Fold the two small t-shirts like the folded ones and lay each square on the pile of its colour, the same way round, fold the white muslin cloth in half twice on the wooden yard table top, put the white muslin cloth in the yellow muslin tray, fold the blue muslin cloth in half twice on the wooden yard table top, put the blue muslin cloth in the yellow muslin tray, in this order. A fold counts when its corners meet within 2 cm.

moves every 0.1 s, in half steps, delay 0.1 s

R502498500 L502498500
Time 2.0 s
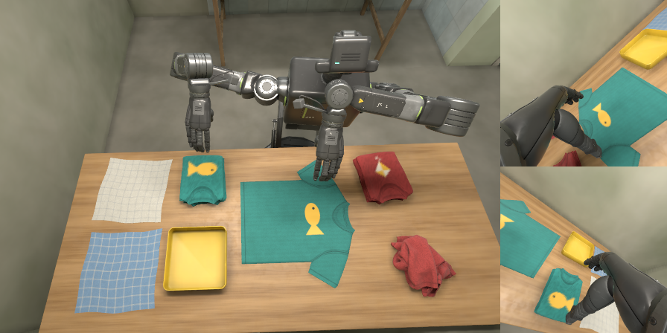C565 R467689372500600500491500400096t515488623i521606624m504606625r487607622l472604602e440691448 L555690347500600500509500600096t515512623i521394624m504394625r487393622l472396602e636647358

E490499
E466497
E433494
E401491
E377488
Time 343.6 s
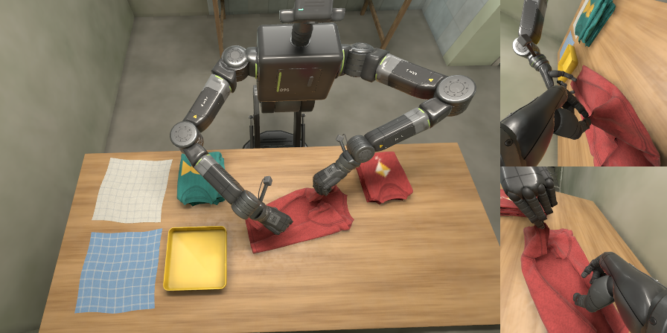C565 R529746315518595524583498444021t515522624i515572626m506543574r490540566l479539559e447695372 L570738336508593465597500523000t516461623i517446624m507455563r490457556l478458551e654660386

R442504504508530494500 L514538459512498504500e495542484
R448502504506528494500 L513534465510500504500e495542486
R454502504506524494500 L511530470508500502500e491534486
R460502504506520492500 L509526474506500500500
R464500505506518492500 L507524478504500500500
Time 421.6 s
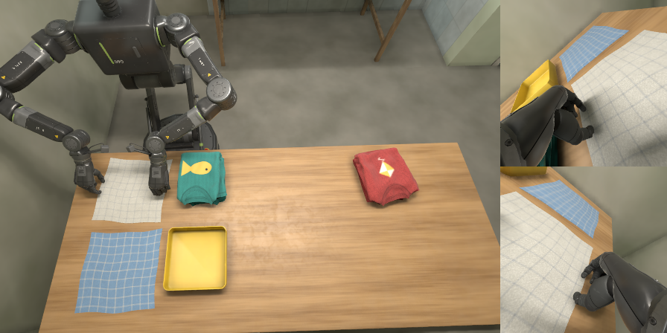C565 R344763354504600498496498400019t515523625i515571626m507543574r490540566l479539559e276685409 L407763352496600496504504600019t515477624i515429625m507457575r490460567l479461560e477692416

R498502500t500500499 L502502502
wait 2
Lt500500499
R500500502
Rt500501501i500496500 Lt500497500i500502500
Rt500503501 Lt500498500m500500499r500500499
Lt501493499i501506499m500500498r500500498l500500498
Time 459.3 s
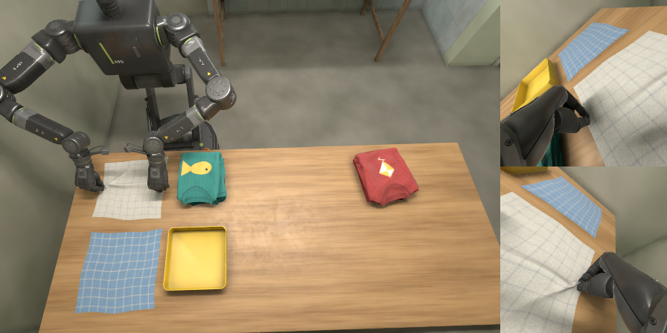C565 R345763353504600502496502400000t514542626i516555627m506545563r490543556l478542551e277685408 L408760352496600502504498600000t514459625i517449625m506457567r490458559l478460554e476690415

L498498506t500508499i499491500m500500506r500501505
L498498506498498500500t500504500i499496500r500499503l500501502
L498498506t500507500i499493500r500500502l500500502
L498498506500498500500t501504500i500497500r500500501
L498498506500498500500t501508500i499492500
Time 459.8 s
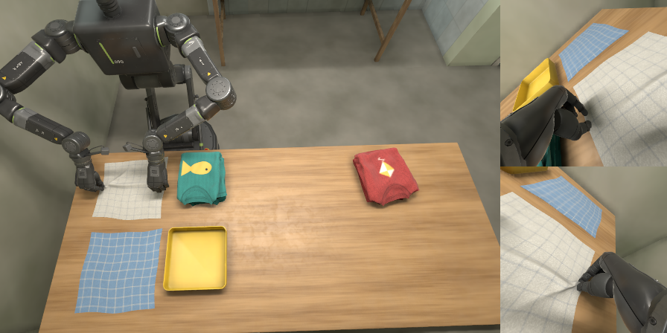C565 R345763353504600502496502400000t514543626i516555627m506545563r490543556l478542551e277685408 L407760353496600501503499600004t514467624i516439626m506457575r490460566l478461559e476690415

L495498508500498500500t500502500i499497500
L495498508500498500500t500506500i499493500
L498498506500498500500t500502500i499497500
L498498504t501507500i500492500
L498498504498498500500t500502500i500498500
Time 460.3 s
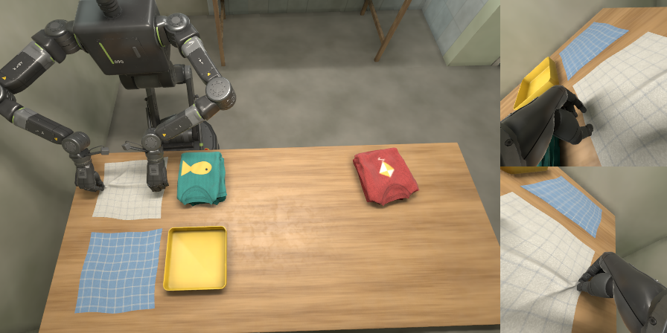C565 R345763353504600502496502400000t514543626i516555627m506545563r490543556l478542551e277685408 L406760354496600501501499600015t515474624i515432626m506457575r490460566l478461560e476691415

L498498504t500507500i500493500
L500498504t500511500i500490500
Lt500512500i500489500
hold
hold
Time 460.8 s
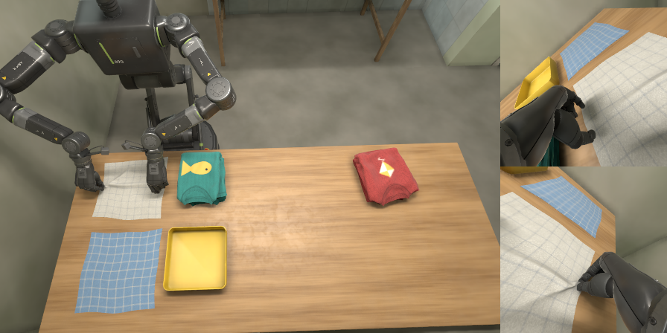C565 R345763353504600502496502400000t514543626i516555627m506545563r490543556l478542551e277685408 L406760355496600500500500600034t515487624i515419626m506457575r490460566l478461560e476691415

hold
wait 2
L500504502e498496498
L500508504
L500508504
L500508502
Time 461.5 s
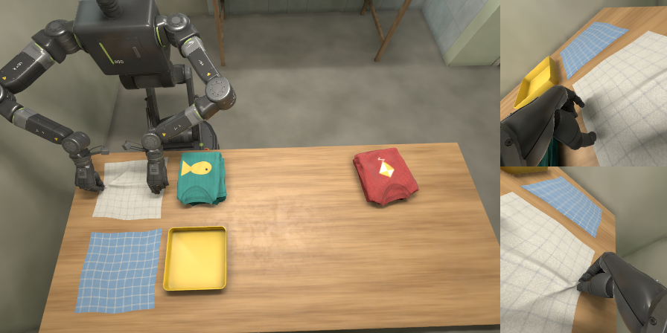C565 R345763353504600502496502400000t514543626i516555627m506545563r490543556l478542551e277685408 L406761355496600500500500600037t515489624i515417626m506457575r490460566l478461560e476691415

L502508502
L500508502
L500506502
L500506500
L500504500
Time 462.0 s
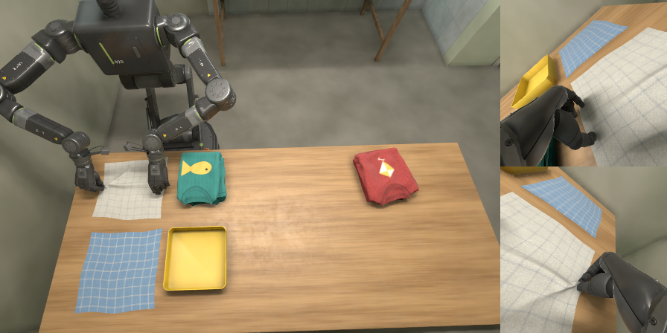C565 R345763353504600502496502400000t514543626i516555627m506545563r490543556l478542551e277685408 L406763355497600500500500600037t515489624i515417626m506457575r490460566l478461560e476692415

L500504502
R498504502
R498500502
R500492502 L500504502
R500484502 Li500500499
R502476502
